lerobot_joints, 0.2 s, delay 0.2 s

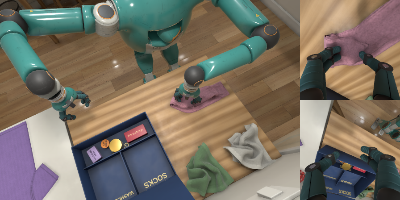R joints 101 121 -68 115 111 -91 -105, 370 -461 189, -1 1 -100, -58 82 1, 52, tips 0 -35 145, 12 34 147, -12 34 147. L joints 106 38 -75 103 -94 86 137, 437 -11 28, -2 -3 -100, 66 75 -3, 44, tips 0 31 145, 12 -30 147, -12 -30 146. Torso joints 385. Base. Camera 719 -216 852, -39 5 -92, 34 94 -9
{"right_j1.pos": 101.1, "right_j2.pos": 120.8, "right_j3.pos": -68.3, "right_j4.pos": 114.9, "right_j5.pos": 111.5, "right_j6.pos": -90.6, "right_j7.pos": -104.6, "right_grip.pos": 41, "right_thumb_x.pos": 0.0, "right_thumb_y.pos": -35.2, "right_thumb_z.pos": 145.4, "right_index_x.pos": 11.5, "right_index_y.pos": 34.0, "right_index_z.pos": 146.5, "right_middle_x.pos": -11.5, "right_middle_y.pos": 34.2, "right_middle_z.pos": 146.6, "left_j1.pos": 106.4, "left_j2.pos": 38.1, "left_j3.pos": -75.3, "left_j4.pos": 103.5, "left_j5.pos": -93.9, "left_j6.pos": 86.0, "left_j7.pos": 136.7, "left_grip.pos": 35, "left_thumb_x.pos": 0.0, "left_thumb_y.pos": 31.0, "left_thumb_z.pos": 145.5, "left_index_x.pos": 11.5, "left_index_y.pos": -29.8, "left_index_z.pos": 146.6, "left_middle_x.pos": -11.5, "left_middle_y.pos": -29.9, "left_middle_z.pos": 146.4, "t1.pos": 384.7, "forward.pos": 0.0, "left.pos": 0.0, "turn_left.pos": 0.0}

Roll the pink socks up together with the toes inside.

{"right_j1.pos": 101.1, "right_j2.pos": 120.8, "right_j3.pos": -68.3, "right_j4.pos": 114.9, "right_j5.pos": 111.5, "right_j6.pos": -90.6, "right_j7.pos": -104.6, "right_grip.pos": 41, "right_thumb_x.pos": 0.0, "right_thumb_y.pos": -34.9, "right_thumb_z.pos": 145.3, "right_index_x.pos": 11.5, "right_index_y.pos": 33.8, "right_index_z.pos": 146.5, "right_middle_x.pos": -11.5, "right_middle_y.pos": 34.4, "right_middle_z.pos": 146.5, "left_j1.pos": 106.1, "left_j2.pos": 38.1, "left_j3.pos": -75.4, "left_j4.pos": 103.5, "left_j5.pos": -94.2, "left_j6.pos": 85.8, "left_j7.pos": 136.6, "left_grip.pos": 35, "left_thumb_x.pos": 0.0, "left_thumb_y.pos": 31.1, "left_thumb_z.pos": 145.4, "left_index_x.pos": 11.5, "left_index_y.pos": -29.9, "left_index_z.pos": 146.6, "left_middle_x.pos": -11.5, "left_middle_y.pos": -30.0, "left_middle_z.pos": 146.4, "t1.pos": 384.6, "forward.pos": 0.0, "left.pos": 0.0, "turn_left.pos": 0.0}
